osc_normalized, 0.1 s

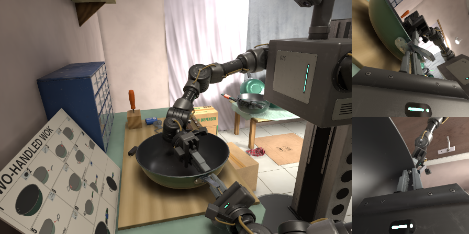R 535 216 88, -32 91 -28, 0 30 95, 12. L 522 246 76, 13 -99 8, -72 -4 69, 7. Base. Camera 695 733 475, -14 -92 -36, -98 17 -5

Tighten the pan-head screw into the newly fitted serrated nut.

[0.000, 0.000, 0.000, 0.000, 0.000, 0.000, 0.78, 0.000, 0.000, 0.000, 0.000, 0.000, 0.000, 1.00, 0.000, 0.000, 0.000]
